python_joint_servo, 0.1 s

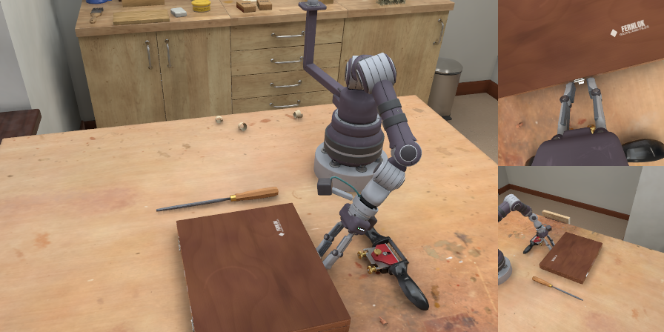R joints -67 61 25 89 54 14 54, 164 278 27, 51 1 -86, 2 -100 0, 22. Camera 439 854 648, -18 -81 -56, -98 22 0
arm.servo_j([-1.162, 1.070, 0.443, 1.556, 0.947, 0.237, 0.950])
arm.gripper.move(0.022)

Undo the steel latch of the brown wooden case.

arm.servo_j([-1.171, 1.125, 0.462, 1.530, 0.995, 0.189, 0.956])
